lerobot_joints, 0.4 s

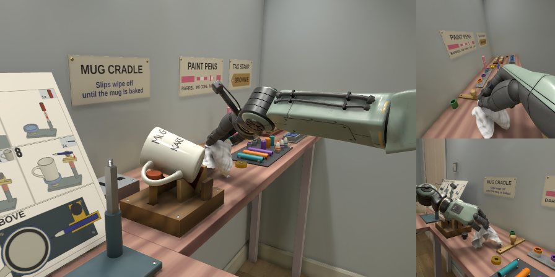R joints 56 9 79 -50 -37 113, 384 -591 101, 53 -55 -65, -61 -78 15, 0, tips 21 46 150, 30 57 149, 9 58 149, -14 52 67. Torso joints 749. Base. Camera 513 215 299, -13 -96 -23, -99 13 3
{"j1.pos": 55.9, "j2.pos": 9.0, "j3.pos": 78.6, "j4.pos": -49.6, "j5.pos": -37.1, "j6.pos": 112.7, "grip.pos": 0, "thumb_x.pos": 21.4, "thumb_y.pos": 46.1, "thumb_z.pos": 150.3, "index_x.pos": 29.9, "index_y.pos": 56.9, "index_z.pos": 149.2, "middle_x.pos": 8.8, "middle_y.pos": 57.9, "middle_z.pos": 149.5, "ring_x.pos": -13.6, "ring_y.pos": 52.4, "ring_z.pos": 66.8, "t1.pos": 749.5, "forward.pos": 0.0, "left.pos": 0.0, "turn_left.pos": 0.0}

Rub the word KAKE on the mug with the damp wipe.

{"j1.pos": 55.7, "j2.pos": 12.5, "j3.pos": 61.5, "j4.pos": -73.3, "j5.pos": -30.3, "j6.pos": 137.8, "grip.pos": 0, "thumb_x.pos": 22.1, "thumb_y.pos": 73.0, "thumb_z.pos": 140.3, "index_x.pos": 27.4, "index_y.pos": 48.2, "index_z.pos": 145.9, "middle_x.pos": 7.0, "middle_y.pos": 48.6, "middle_z.pos": 144.4, "ring_x.pos": -13.5, "ring_y.pos": 52.4, "ring_z.pos": 66.7, "t1.pos": 749.5, "forward.pos": 0.1, "left.pos": 0.0, "turn_left.pos": 0.0}
